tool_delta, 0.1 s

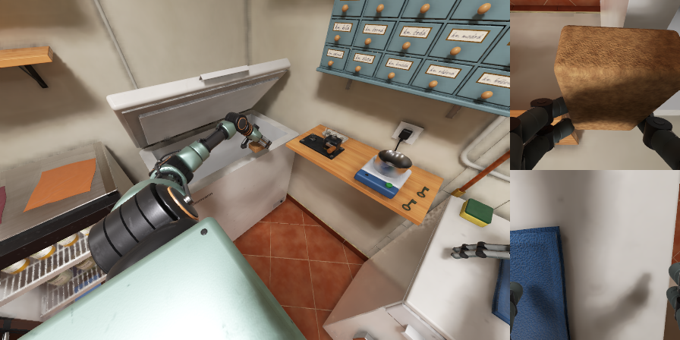R 612 490 127, 0 100 0, -65 0 76, 126, tips 0 -75 146, 12 74 147, -12 74 147. L 46 501 734, 52 72 46, -63 -4 78, 54, tips 0 45 148, 12 -26 148, -12 -26 148. Camera 1412, 0 69 72, 100 0 0

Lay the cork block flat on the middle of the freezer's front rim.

R500500500500500500500 L544534501498500498485t500479498i500514496m500514496
